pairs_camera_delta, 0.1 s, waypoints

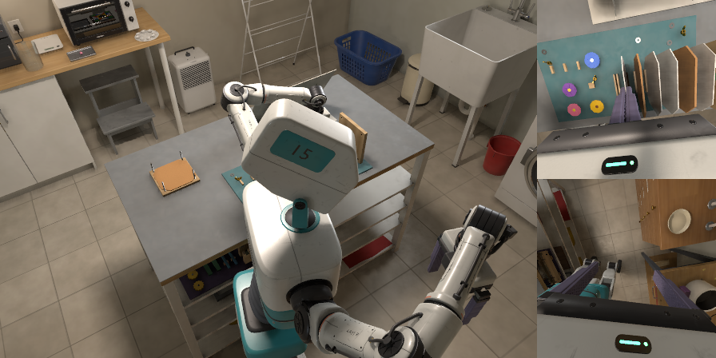R 420 266 967, 4 70 72, 21 69 -69, 128. L 163 -138 1678, -3 61 79, 86 -38 33, 1. Base. Camera 2132, -4 -70 -72

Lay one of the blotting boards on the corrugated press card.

R: position x=+1 y=+0 z=+0 | L: position x=-1 y=-14 z=-14 rotation rx=+0.0 ry=-0.1 rz=+0.0 grip=-1 | base forward=+0 left=+0 turn_left=+0.0
